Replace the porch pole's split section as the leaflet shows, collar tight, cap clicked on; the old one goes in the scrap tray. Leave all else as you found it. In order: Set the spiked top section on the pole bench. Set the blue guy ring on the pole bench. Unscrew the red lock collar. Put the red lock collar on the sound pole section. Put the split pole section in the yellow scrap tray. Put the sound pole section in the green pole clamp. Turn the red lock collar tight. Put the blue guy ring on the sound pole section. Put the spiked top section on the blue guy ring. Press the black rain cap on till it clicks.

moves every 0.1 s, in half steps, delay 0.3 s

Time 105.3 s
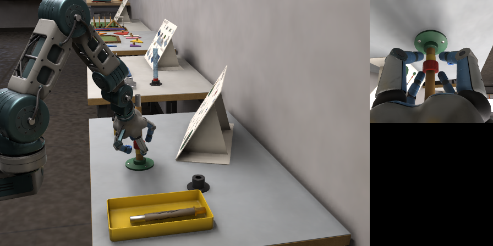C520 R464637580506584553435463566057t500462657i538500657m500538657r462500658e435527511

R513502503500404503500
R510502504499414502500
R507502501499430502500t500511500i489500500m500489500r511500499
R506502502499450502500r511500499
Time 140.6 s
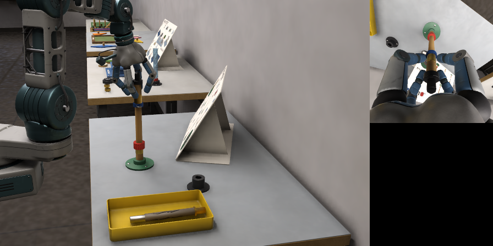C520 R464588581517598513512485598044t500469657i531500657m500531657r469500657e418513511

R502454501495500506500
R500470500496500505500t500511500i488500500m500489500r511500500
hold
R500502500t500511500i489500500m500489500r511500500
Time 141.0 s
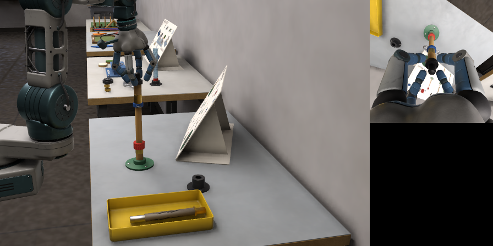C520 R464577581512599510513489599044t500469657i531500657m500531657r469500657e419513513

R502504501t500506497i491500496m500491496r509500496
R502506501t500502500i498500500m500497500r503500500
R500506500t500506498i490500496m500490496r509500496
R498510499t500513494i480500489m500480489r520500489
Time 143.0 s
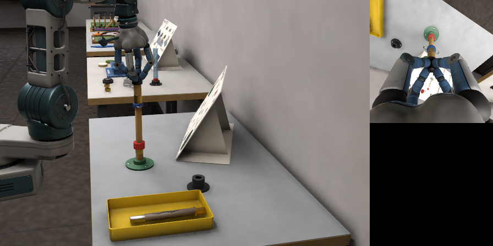C520 R464578581511599509513490599018t500482654i516500654m500519655r481500655e419513514

R500470500t500494501i508500501m500507501r493500501
R502460501t500485501i512500501m500515501r485500501
R502454501t500482500i515500500m500518500r483500500
R500452500501500498500i513500500r486500500
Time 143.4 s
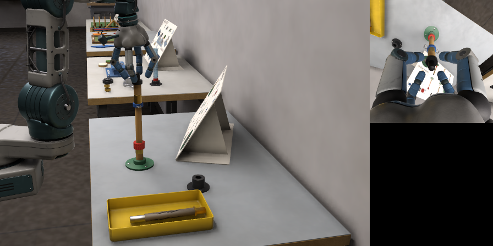C520 R464574581511599509513490599055t500463657i540500657m500537657r463500657e419513514

R500454500501500496500t500494500
R500462500m500503500r497500500
R499480504500500497500e480498565
R499492502e479498561
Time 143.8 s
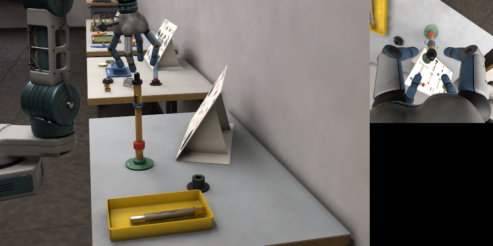C520 R465564581512599510512488599089t500446657i553500657m500554657r447500657e418513519

R504494498e468498567
R499494502e455500572
R494500500e462500552
Re480502525
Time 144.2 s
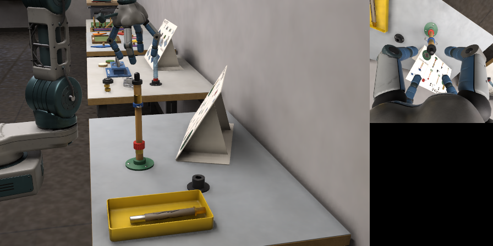C520 R465559581513598512512487598090t500445658i554500657m500555657r446500657e413512532

R501504496
hold
R499502502498500499500
hold
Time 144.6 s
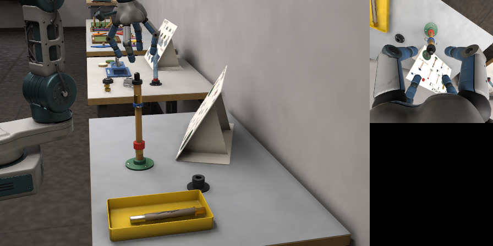C520 R464559581513599511512487598090t500445658i554500657m500555657r446500657e407512538

hold
hold
hold
hold
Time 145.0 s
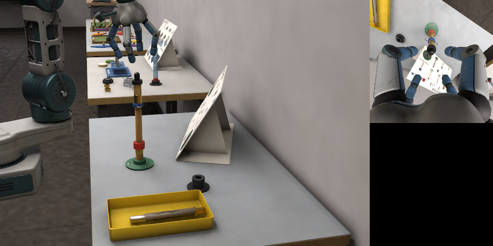C520 R464559581514599510512488599090t500445658i554500657m500555657r446500657e407512539

hold
hold
hold
hold
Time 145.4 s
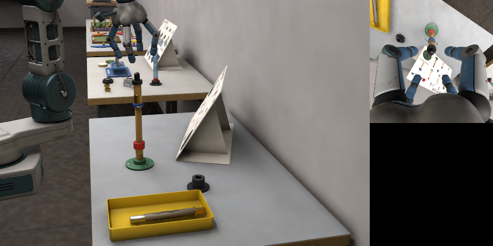C520 R464559581514599510512488599090t500445658i554500657m500555657r446500657e407512539

hold
hold
hold
hold
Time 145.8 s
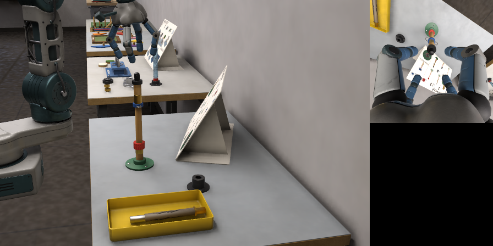C520 R464559581514599510512488599090t500445658i554500657m500555657r446500657e407512539

done
